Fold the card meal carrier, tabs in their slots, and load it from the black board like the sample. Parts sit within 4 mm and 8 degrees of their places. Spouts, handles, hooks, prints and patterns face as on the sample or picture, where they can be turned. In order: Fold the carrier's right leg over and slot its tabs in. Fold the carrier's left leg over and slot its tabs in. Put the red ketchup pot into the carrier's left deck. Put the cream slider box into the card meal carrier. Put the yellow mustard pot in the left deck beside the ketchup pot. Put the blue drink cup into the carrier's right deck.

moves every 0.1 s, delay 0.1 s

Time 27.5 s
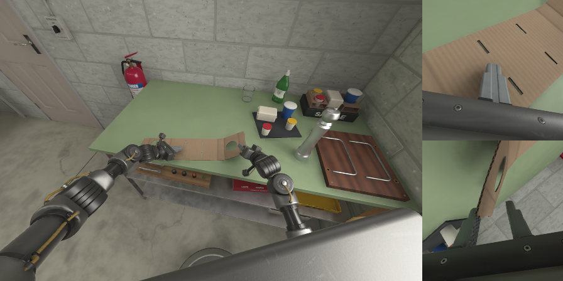C549 R537657376477543587412453500040e567647255 L456677388560555558569501428000e406612291 E487549

R467473497517507490500
R465478496518507485500
R465482496519508481500e457495487
R466487495519506477500e475497494
R470491496518504475500e491499502
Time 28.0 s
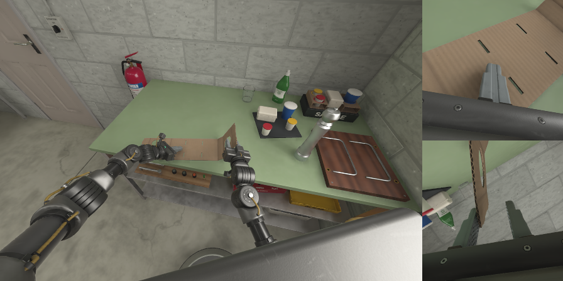C549 R520645374496516599402479499040e546647248 L456677388560555558569501428000e407612292 E487549

R477495498514503478500e501500508
R482497499511502482500e502500509
R489499500506501489500
hold
hold
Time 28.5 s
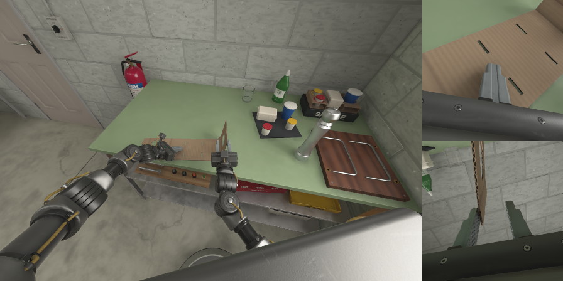C549 R513643372501500600400505501040e545647251 L456677388560555558569501428000e406612291 E487549

hold
R500501502500499500460
hold
hold
hold
